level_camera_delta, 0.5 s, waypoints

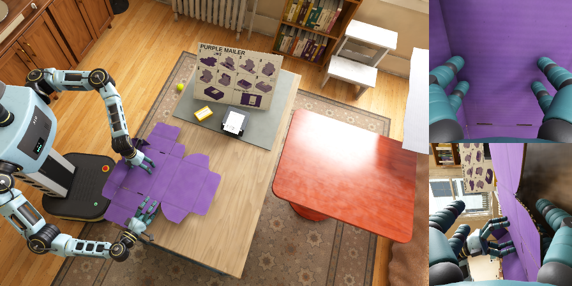R -214 1246 277, 48 14 87, -6 99 -12, 85, tips 18 -51 131, 19 51 131, -19 51 131, -19 -51 131. L -284 1291 477, 20 98 -8, 92 -22 -34, 88, tips 18 52 131, 19 -52 131, -19 -52 131, -19 51 131. Base. Camera 2094, 4 90 43, 100 -5 0

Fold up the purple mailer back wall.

R511480539474492456501t500501500i500500500m500499500r500499499 L504510498508499520495t500499500i500503501m500501501r500500500 B500500500
